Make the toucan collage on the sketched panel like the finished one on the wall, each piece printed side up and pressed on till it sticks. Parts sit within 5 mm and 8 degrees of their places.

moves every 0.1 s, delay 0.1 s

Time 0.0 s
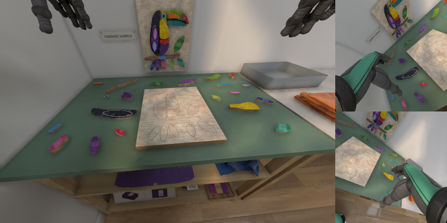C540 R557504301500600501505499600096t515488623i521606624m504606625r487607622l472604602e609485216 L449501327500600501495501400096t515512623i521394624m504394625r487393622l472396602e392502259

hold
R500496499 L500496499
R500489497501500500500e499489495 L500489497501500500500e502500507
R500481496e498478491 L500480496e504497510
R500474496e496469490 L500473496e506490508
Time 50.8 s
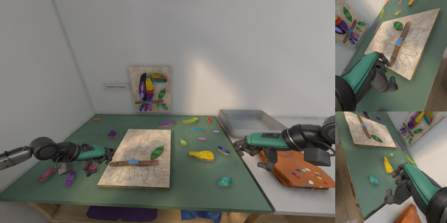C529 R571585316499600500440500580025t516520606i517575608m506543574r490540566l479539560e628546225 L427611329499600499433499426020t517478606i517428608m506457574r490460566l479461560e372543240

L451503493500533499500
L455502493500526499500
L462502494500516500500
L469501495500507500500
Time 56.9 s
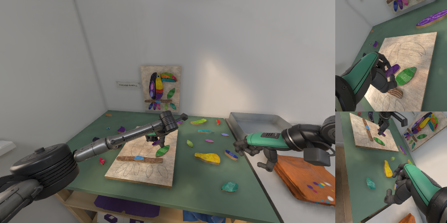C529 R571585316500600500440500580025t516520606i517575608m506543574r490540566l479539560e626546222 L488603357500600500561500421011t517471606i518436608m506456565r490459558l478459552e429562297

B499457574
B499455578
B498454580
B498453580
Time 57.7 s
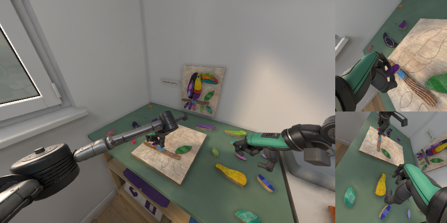C529 R571585316499600500440500580025t516520606i517575608m506543574r490540566l479539560e626546222 L488603357500600500561500421011t517471606i518436608m506456565r490459558l478459552e429562297

B498472550
B498478539
B498485527
Lt500499499i501505497r500499500 B499492514
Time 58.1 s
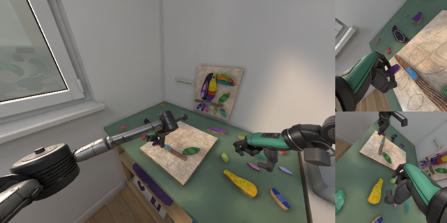C529 R571585316499600500440500580025t516520606i517575608m506543574r490540566l479539560e627546224 L488603356500600500561500421011t517471606i518436608m506456565r490459558l478459552e428562295

hold
hold
hold
hold
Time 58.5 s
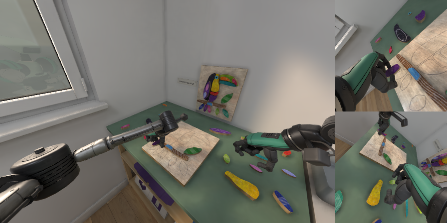C529 R571585316500600500440500580025t516520606i517575608m506543574r490540566l479539560e628546224 L488603356500600500561500421011t518472606i518436607m506456565r490458558l478459552e429562295

hold
L501508499
L500518499
L499524499
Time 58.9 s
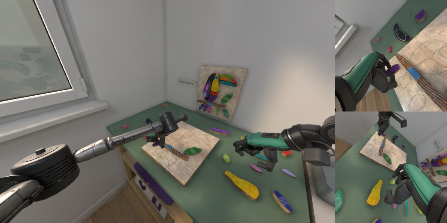C529 R571585316499600500440500580025t516520606i517575608m506543574r490540566l479539560e628546225 L488605356500600500561500421011t518472606i518436607m506456565r490458558l478459552e429563295

L500524499
L501521499
L500516500
L499511500
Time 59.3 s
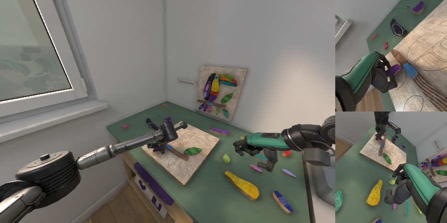C529 R571585316499600500440500580025t516520606i517575608m506543574r490540566l479539560e628546224 L489615356500600500561500421011t518472606i518436607m506456565r490458558l478459552e429567293

L499508499
L500504499
hold
L500500500
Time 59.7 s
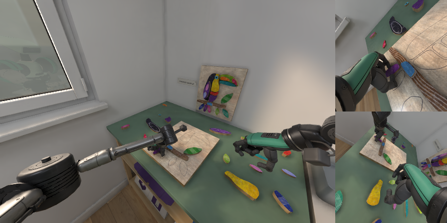C529 R571585316500600500440500580025t516520606i517575608m506543574r490540566l479539560e628546224 L488617356500600500561500421011t518472606i518436607m506456565r490458558l478459552e430568292

hold
Li501504499
Lt500499500i500501500
L500500500t500501500i500499500
Lt500502500
Lt500503500i500498500
Lt500503500i500497500
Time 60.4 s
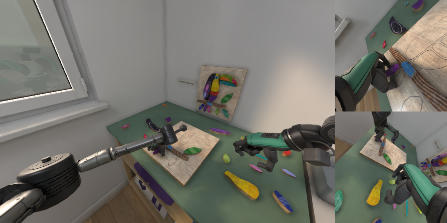C529 R571585316499600500440500580025t516520606i517575608m506543574r490540566l479539560e628546225 L488617356500600500561500421012t518473606i518435607m506456565r490458558l478459552e430568293

Lt499503500i499496500
hold
hold
hold
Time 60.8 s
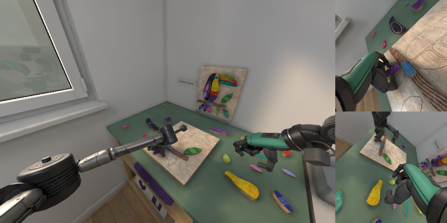C529 R571585316500600500440500580025t516520606i517575608m506543574r490540566l479539560e628546224 L488617356500600500561500421018t517476606i517431607m506456565r490458558l478459552e430568292

L500499500
L500491500
L501485499t501499500
L507489491t500499500m500501504r500502503l500501502e501495502
L513498484m500500506r500502504l501503503
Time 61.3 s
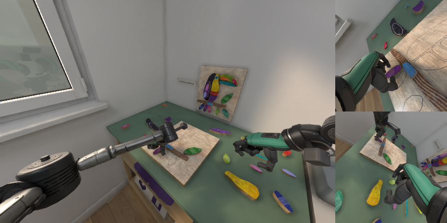C529 R571585316499600500440500580025t516520606i517575608m506543574r490540566l479539560e628546224 L489614356500600500561500421018t517476606i517431607m506456565r490458558l478459552e429568293

L511504487m500500506r500503504l501503504
L505505495m500500505r500502503l501502503
L501504500r500500502l500500502
L500504500m500500502r500500502l500500502
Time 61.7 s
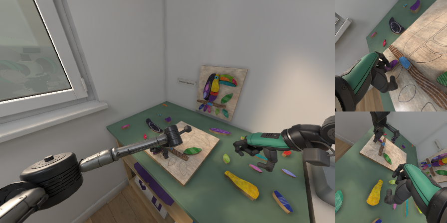C529 R571585316500600500440500580025t516520606i517575608m506543574r490540566l479539560e628546225 L492615352500600500561500421017t517475606i517431607m506456572r490461563l479462557e431568293

L499504500
Li500499501m500500501r500500502
L500503499r500499501l500499501
Lr500499501
Li499499502r500499501
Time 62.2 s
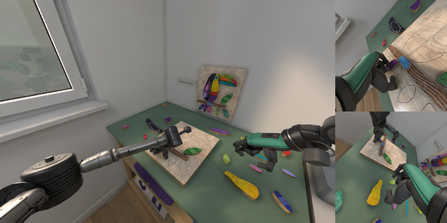C529 R571585316500600500440500580025t516520606i517575608m506543574r490540566l479539560e628546225 L492616352500600500561501421017t517475606i517431606m506457574r490461565l479462558e431568293

L500503500i499499503l501500501
R501501501t500502500i500497500 L500502500
R508505505500501500500t500501500i500498499 L500497499
R517511509500504500500t500503499i500496498m500500498r500500498l500500498 L498490498i499498503
R523517508500515500500t501503500i500498500m500500501r500500499l501500500 L489482495500504500500
R526520504500528500500t501500500i500498500m500501500l501500500 L479477489500510499500i500500499
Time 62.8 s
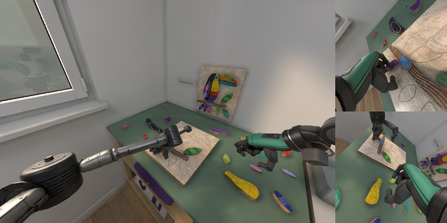C529 R575587317499600500442500581022t516521606i517572607m506543574r490540566l479539559e628547224 L492614351500600500561500421017t517475606i517430609m506457574r490460566l479461560e431568293

R526520502500536499500t500501500i500499501m500500501r500500501l500500501 L467476482499523499500e444487485
R527519504500539499500i500499500 L460477479499534500500i500501498e430482474
R529520512500540499500t500504499i500497499m500500498r500501498l500501498 L456478477499540500500e425479462
R531520520500539499500t500501500i500500501m500500501r499500500l500500501e504483513 L456479476499541499500e430477452
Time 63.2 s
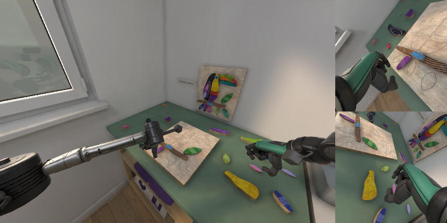C529 R584595319499600500476500597020t517523606i517570607m506544574r490540566l479539559e625559219 L482606347500600500542500409017t517475606i517430608m506457574r490460566l479461560e410563287

R530516524500532499500i500501501m500500501r500500501l500500501e503488520 L462482479500536499500
R527512524501526499500t500499501m500500501r500500501e496511522 L469486483500529499500
R524511524501522499500 L474488485499525500500
R525511529501523499500 L470486484499528500500
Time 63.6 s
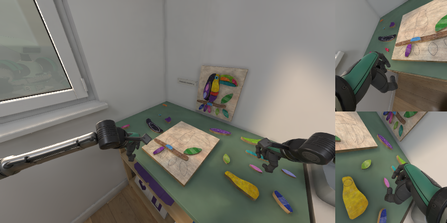C529 R598603328499600500529500596018t517524606i517570608m506544574r490540566l478539560e626558226 L464597337500600501485501401017t517476606i517431608m506457574r490460566l479461560e386554269

R530513536500526499500 L461483480499534499500
R530514537500524499500 L456481478499534499500
R527514533500516499500 L458479479500527499500
R524513527501508499500 L465482482500517499500
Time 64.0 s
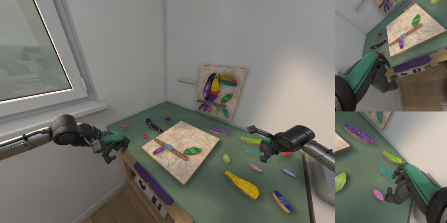C529 R609608341499600500559501581018t517524607i517570608m506544574r490540566l478539560e618573239 L449591329499600500444500417017t517475606i517431608m506457574r490460566l479461560e375545250

R522511520501503499500 L472486485
R516507513 L481491490
hold
L498499499
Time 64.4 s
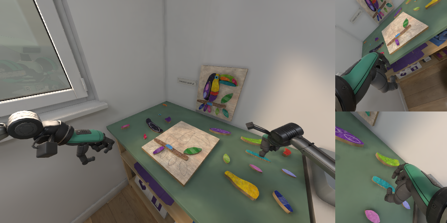C529 R618613350500600500565500576018t517524607i517570608m506544574r490540566l478539560e614576247 L437585323500600501432500427017t517475606i517431608m506457574r490460566l479461560e372539237

hold
hold
R498509501
R495519502
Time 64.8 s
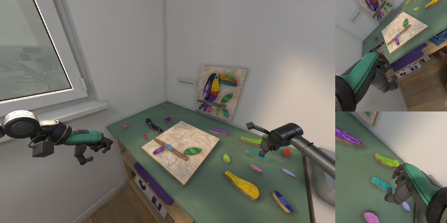C529 R618613350500600500565500576018t517524607i517570608m506544574r490540566l478539560e614576247 L437585323500600500432500427017t517475606i517431608m506457574r490460566l479461560e372539236

R495523502
R498519501
R500514500
R500509499
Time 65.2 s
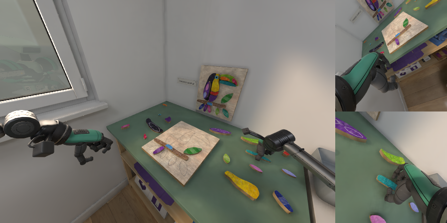C529 R617622351500600500565500576018t517524607i517570608m506544574r490540566l478539560e612578247 L437585323500600500432500426017t517475606i517431608m506457574r490460566l479461560e372539236

R500504499
R500502499500500501500
hold
hold
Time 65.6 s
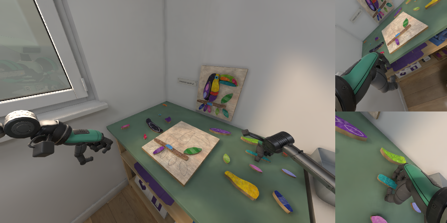C529 R617623351500600501565499576018t517524607i517570607m506544574r490540566l478539560e611579246 L437585323500600500432500426017t517475606i517431608m506457574r490460566l479461560e372539237

Rt501503500i500497500
Rt501509500i501492501
Rt501512500i501488501
hold
Rt500499499i500500499
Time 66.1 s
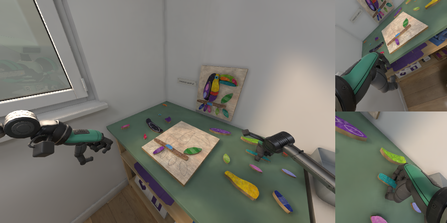C529 R617623351500600501565499576009t517530607i518564608m506544574r490540566l478539560e612579246 L437585323500600500432500426017t517475606i517431608m506457574r490460566l479461560e372539237

Rt500498497i501498497m500500498r500500498l501500498
Rt500499497i501497497m500500497r500500497
Rt500502499i500495499m500500497r500500497l501500497
Ri500496500m500500497r500500497
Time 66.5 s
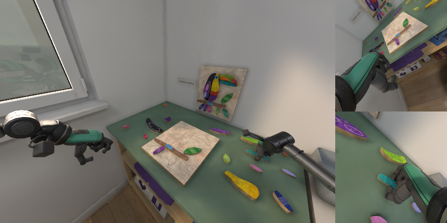C529 R617623351500600501565500576010t517528606i518563607m506544572r490540564l479539558e611579246 L437585323500600500432500426017t517475606i517431608m506457574r490460566l479461560e372539236

Rm500500497r500500497l500500498
R500500500m500500497r500500497l500500498
R500494500m500500497r500500497l500500498
R498487502m500500497l500501498
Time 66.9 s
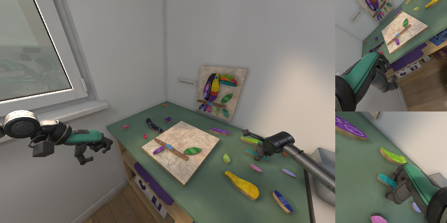C529 R617623351500600501565500576009t517529606i518563608m506544569r490540561l479539555e611579246 L437585323500600500432500426017t517475606i517431608m506457574r490460566l479461560e372539237

R492483512
R483484525m500501498r500501499l500501498
R471488536500502500500
R462490542500503499500
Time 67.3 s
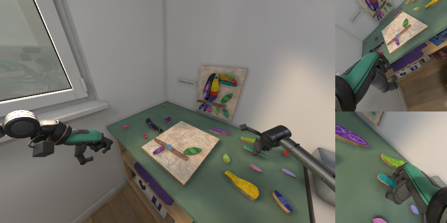C529 R613618356499600500565500576009t517530607i518563608m506544565r490540559l478540553e609579252 L437584323500600500432500426017t517475606i517431608m506457574r490460566l479461560e371539237

R452492540500504499500i501496498r499501499
R445492533500505500500
R439493522500505500500e464496531
R436493513500505500500e467497524
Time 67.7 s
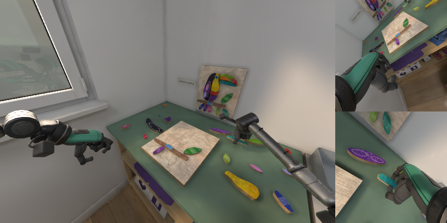C529 R595614372499600500569501572010t518530607i518563608m506545565r490542558l478541552e593579270 L437585323500600500432500426017t517475606i517431608m506457574r490460566l479461560e372539236

R435493504501504499500e468500518
R436494499501504500500e467501515
R442494499500503500500e469499513
R450495501500502500500
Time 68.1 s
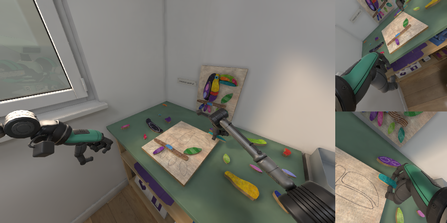C529 R568612375500600501573500568010t518530607i518563608m506545565r490542558l478541552e580578278 L437585323500600500432500426017t517475606i517431608m506457574r490460566l479461560e372539236

R460496503500501500500
R470496505
R484498503
hold
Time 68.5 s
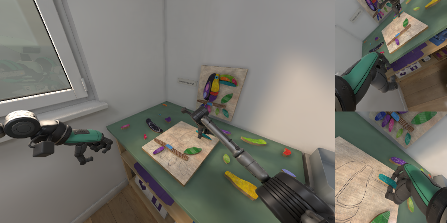C529 R550610376500600501575500566010t518530607i518563608m506545565r490542558l478541552e569577283 L437585323500600500432500426017t517475606i517431608m506457574r490460566l479461560e372539236

hold
R501500500
R500501500
R497508499499499500500
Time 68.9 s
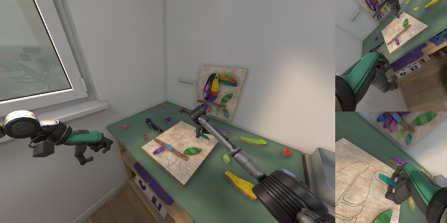C529 R549610377500600501575500566010t518530607i518563608m506545565r490542558l478541552e568576284 L437585323500600500432500426017t517475606i517431608m506457574r490460566l479461560e371539237

R495516498
R496519498
R498517499
R500513499
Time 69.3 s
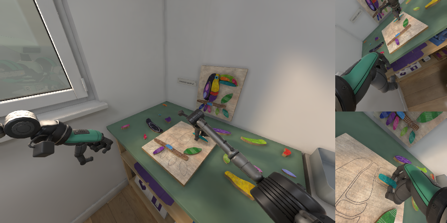C529 R548615376500600500574500567010t518530607i518563608m506545565r490542558l478541552e567578283 L437585323500600500432500426017t517475606i517431608m506457574r490460566l479461560e372539237

R500509500
R500504500
hold
hold
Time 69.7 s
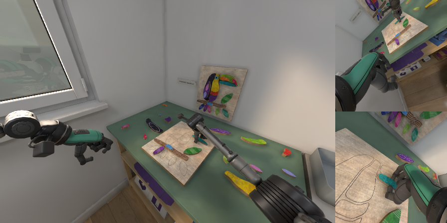C529 R547619376500600500574500567010t518530607i518563607m506545565r490542558l478541552e566579282 L437585323500600500432500426017t517475606i517431608m506457574r490460566l479461560e372539237

R500498500
R500496500
R500495500
R499497500500499500500
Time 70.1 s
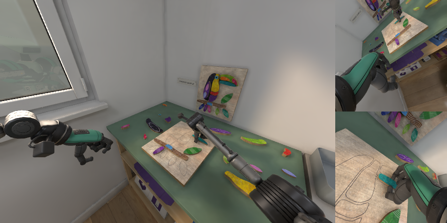C529 R547618376500600500574500567010t518530606i518563608m506545565r490542558l478541552e566579282 L437585323500600500432500426017t517475606i517431608m506457574r490460566l479461560e372539236

R499501500
R500505500
hold
hold
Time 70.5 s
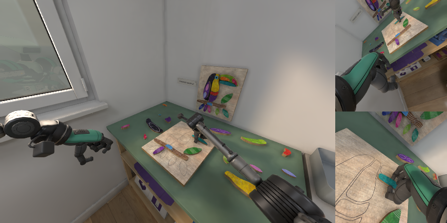C529 R547619376500600500574500568010t518530607i518563607m506545565r490542558l478541552e566579282 L437585323500600500432500426017t517475606i517431608m506457574r490460566l479461560e372539237

hold
Rt500501499i500498499
Rt500501500i500499500
Rt500499500i500501500
Rt500498500i500502500
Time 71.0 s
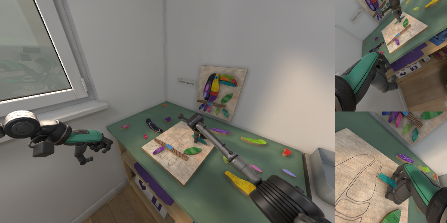C529 R547619376500600500574500568010t518530606i518563607m506545565r490542558l478541552e566579282 L437585323500600500432500426017t517475606i517431608m506457574r490460566l479461560e372539237

R500501500t500497501i500503500
Rt500496501i500503500
Ri499504501
Rt499496500
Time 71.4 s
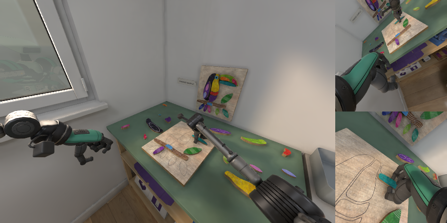C529 R547619376500600500574500568013t518527607i518566607m506545565r490542558l478541552e566579282 L437585323500600500432500426017t517475606i517431608m506457574r490460566l479461560e372539237

hold
Rt499497500i500502501
R500496500t500499500i500502501
R500489500t500501500
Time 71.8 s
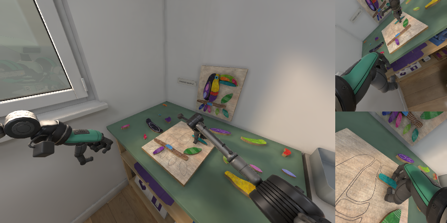C529 R547619376500600500574500568018t517524606i518567607m506545565r490542558l478541552e566579282 L437585323500600500432500426017t517475606i517431608m506457574r490460566l479461560e372539237

R496487496m500500501r500500501l500500501
R490494489m500499505r500499504l501498503
R489502488t500501500i500499500m500500506l501499505
R493505494m500500506r500500504
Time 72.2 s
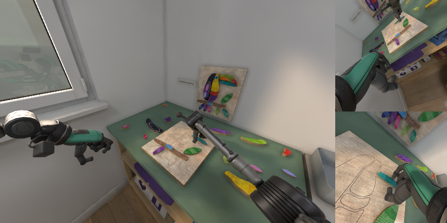C529 R544615374500600500574500568017t517525606i517569608m506544568r490541560l479539554e567580282 L437585323500600500432500426017t517475606i517431608m506457574r490460566l479461560e372539237

R498505498m500500505r500501503l500500503
R500504500r500500502
R500504500r500500502l500500502
R500505499
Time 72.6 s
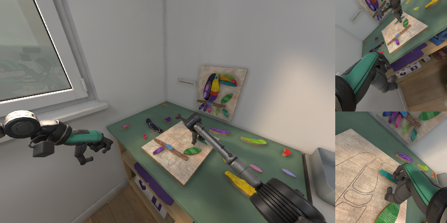C529 R544617373500600500574500568015t517526606i518567607m506544574r490541564l478539558e566581281 L437585323500600500432500426017t517475606i517431608m506457574r490460566l479461560e372539237

R499505499i499501501r500499501
hold
R500505499r500499501
Ri499501502
hold
R500501499t499494500i498508503
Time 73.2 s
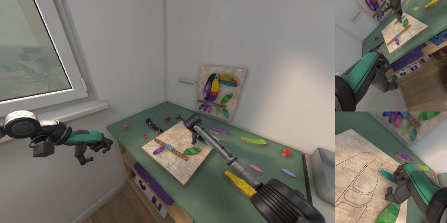C529 R544617373500600501574499568015t517526606i517568606m506544574r490540566l478539559e566581281 L437585323500600500432500426017t517475606i517431608m506457574r490460566l479461560e372539237

R500494499t499490501i497516504e503495503
R507487500t498488506i497521508
R521483500499498500500t498491505i497516506
R537484500499495501500t499495503i500502502
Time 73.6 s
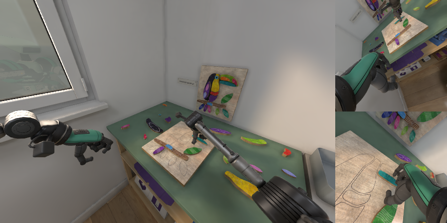C529 R545614373500600500574500568035t515515610i514586613m506544574r490540566l478539559e568580281 L437585323500600500432500426017t517475606i517431608m506457574r490460566l479461560e372539236

R551487501500492501500t499498501i501495499
R560491501500490500500t500499501i501494499
R565493501500489500500
R566495499500489500500e541495481
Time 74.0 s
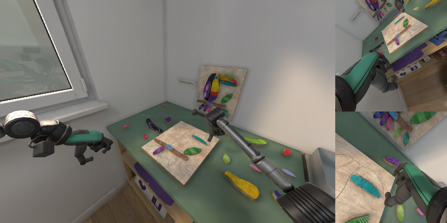C529 R567609373500600499565501576037t515511612i515583613m506544574r490540566l478539559e581579278 L437585323500600500432500426017t517475606i517431608m506457574r490460566l479461560e372539237

R567496497501489500500e540493479
R566497494501489500500
R566497492500489501500 L500499500
R566498490500489500500
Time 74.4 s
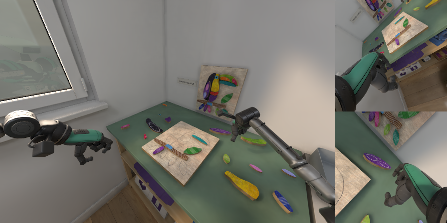C529 R591607371500600500553500584037t515511613i515583613m506544574r490540566l478539559e597577269 L437585323500600500432500426017t517475606i517431608m506457574r490460566l479461560e372539236

R565499488500489500500
R565500485501489500500
R564501483501489500500
R564501481500489500500
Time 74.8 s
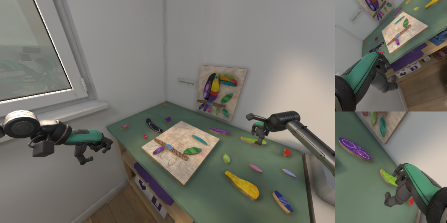C529 R622607365500600500537501593037t515511613i515583613m506544574r490540566l478539559e607573260 L437585323500600500432500426017t517475606i517431608m506457574r490460566l479461560e372539236

R562502480500489500500
R557503480501489500500
R551504481501491500500
R541506484500494499500
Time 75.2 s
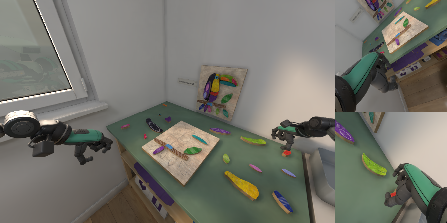C529 R646609357499600500523500597037t515511613i515583613m506544574r490540566l478539559e613569255 L437585323500600500432500426017t517475606i517431608m506457574r490460566l479461560e372539237

R530509489500496499500
R518509494
R508506498
R502501500
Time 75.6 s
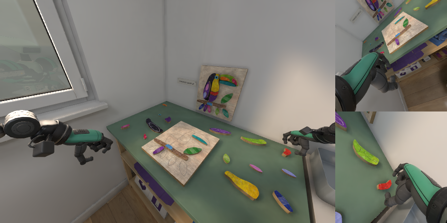C529 R658612353499600500518500598037t515511613i515583613m506544574r490540566l478539559e613566257 L437585323500600500432500426017t517475606i517431608m506457574r490460566l479461560e372539237

hold
hold
hold
R499509498500503500500
R499518497500506500500
